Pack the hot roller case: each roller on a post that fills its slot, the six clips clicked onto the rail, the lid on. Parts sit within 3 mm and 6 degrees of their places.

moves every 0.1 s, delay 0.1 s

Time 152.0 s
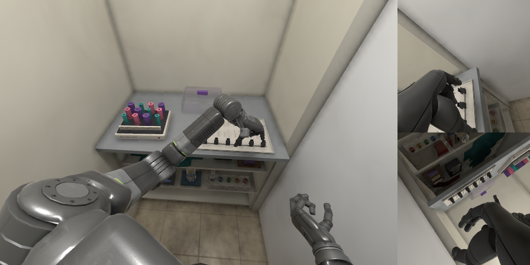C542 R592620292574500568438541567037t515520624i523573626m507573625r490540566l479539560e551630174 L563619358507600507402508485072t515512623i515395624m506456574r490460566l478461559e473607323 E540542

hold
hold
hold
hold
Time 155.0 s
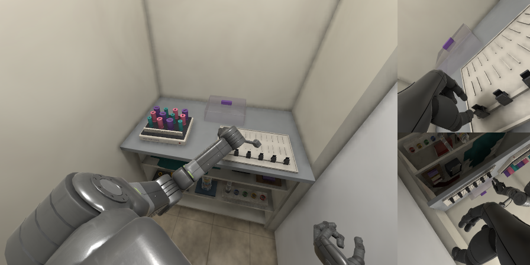C541 R596620286578500563443541571037t515520624i523573626m507573625r490540566l479539560e547631171 L533641393489597522482520404009t515470624i515436625m507456574r490460566l479461559e472618313 E544541

hold
L500509499500499500500
L500518498
L500521498
L500515499
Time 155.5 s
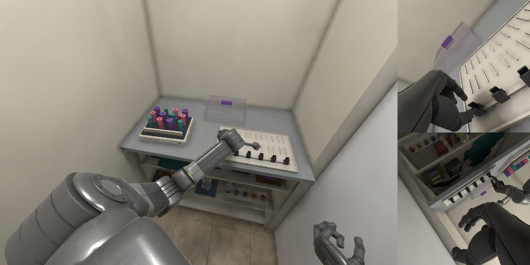C541 R596620286578500563443541571037t515520624i523573626m507573625r490540566l479539560e547631171 L533646392488597522482520404009t515470624i515436625m507456574r490460566l479461559e471619312 E544541

L500508499
hold
hold
Lt500497500i500502500
Lt500494500i500504500
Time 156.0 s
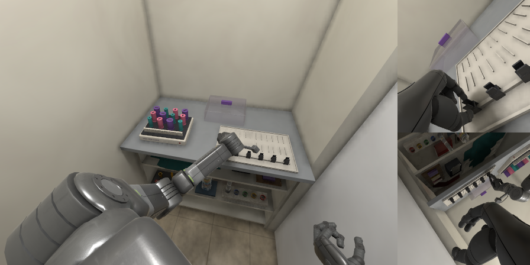C541 R596620286578500563443541571037t515520624i523573626m507573625r490540566l479539560e547631171 L533649392488597522482520404008t515470624i515436625m507456574r490460566l479461559e471620311 E544541

Li500505500
Lt500495500i500505500
Lt501497499i501503499
Lt501491497i501509497m500500498r500500498l500500498
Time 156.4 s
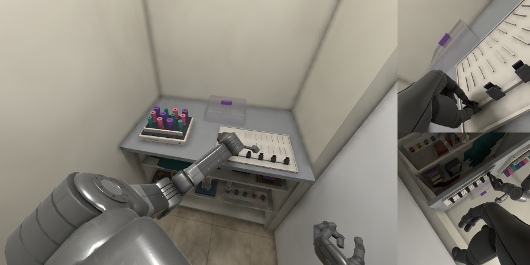C541 R596620286578500563443541571037t515520624i523573626m507573625r490540566l479539560e547631171 L533649392488597522482520404003t515466625i515439626m507456574r490460566l479461559e471620311 E544541

Lt502485494i503515494m500500497r500500497
Lt502483494i503516494m500500497l501500497
Lt502483494i503516494m500500497r500500497
Lm500500497r500500497l501499498
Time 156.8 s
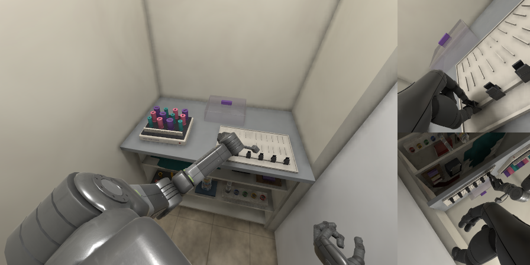C541 R596620286578500563443541571037t515520624i523573626m507573625r490540566l479539560e547631171 L533649392488597522482520404002t515465624i516440625m507456571r490460563l479461557e471620311 E544541

Lm500500497l501500498
Lm500500497r500500497l500500498
hold
Lm500500497r500499497l500500498
L500496500
L500490500m500500497l500499498
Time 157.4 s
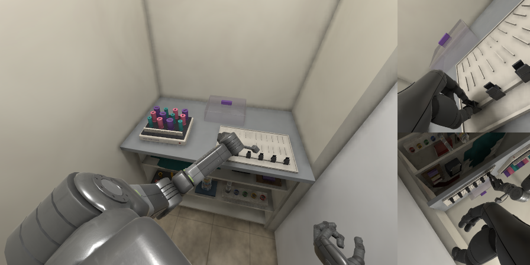C541 R596620286578500563443541571037t515520624i523573626m507573625r490540566l479539560e547631171 L533649392488597522482520404002t515465624i516440625m507456567r490460559l479460554e471620311 E544541

L496478501501500501500
L489466504502500502500m500499498r499499499
L475463509504499503500
L461471514506499504500l500499499
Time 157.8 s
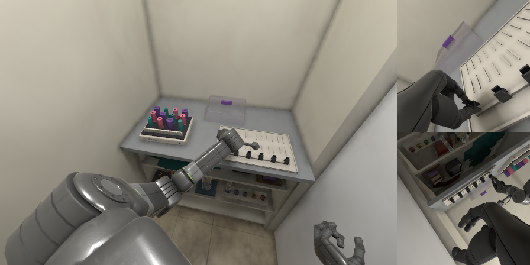C541 R596620286578500563443541571037t515520624i523573626m507573625r490540566l479539560e547631171 L530640393487596523482521404002t515465624i516440625m507456563r490459557l478459552e469618314 E544541

L450482517508499506500r500499499e462496507
L446487519508499506500e457495505
L446487519509499506500e458494504
L446487519509499506500
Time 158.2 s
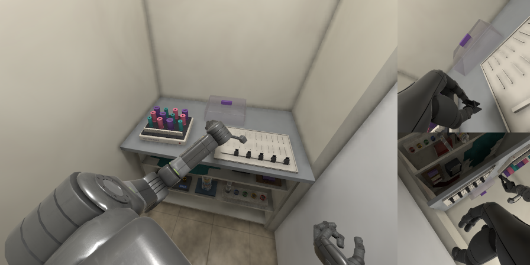C541 R596620286578500563443541571037t515520624i523573626m507573625r490540566l479539560e548631171 L512633400480593532482529406002t515465624i516440625m507455563r490458556l478458551e455617316 E544541

L447487519509499507500
L447488518508499506500
L446490517507499505500
L445492515505499504500
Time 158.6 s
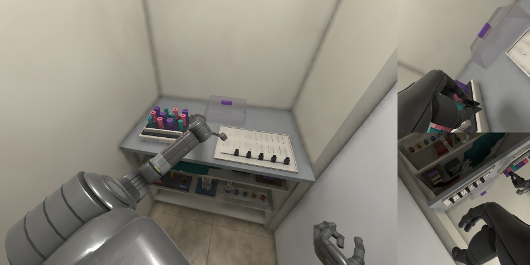C541 R596620286578500563443541571037t515520624i523573626m507573625r490540566l479539560e548631171 L491628408473587542480538409002t515465624i516440625m507455563r490458556l478458551e440614315 E544541

L444494514503499503500e458485495
L443496513
L442497512501500501500
L443498510
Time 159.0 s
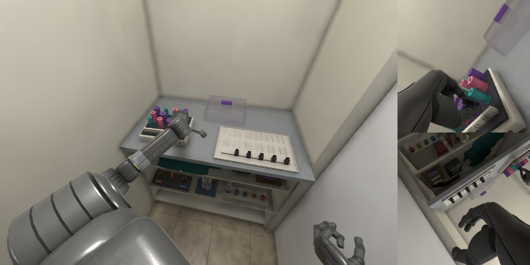C541 R596620286578500563443542571037t515520624i523573626m507573625r490540566l479539560e548631171 L470626413470584545480540411002t515465624i516440625m507455563r490458556l478458551e425608313 E544541

L442498510
L442499511
L442498511
L443499511e474480491
